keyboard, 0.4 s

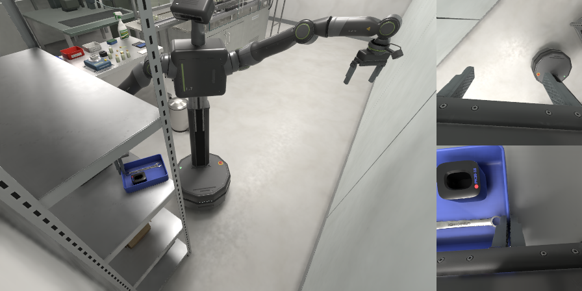R -436 828 628, 17 91 -39, -91 0 -41, 4. L 615 431 836, 0 100 0, -98 0 -18, 110. Camera 1810, 2 71 70, 100 -3 0

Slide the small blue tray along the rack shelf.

R> d12 w15 z22
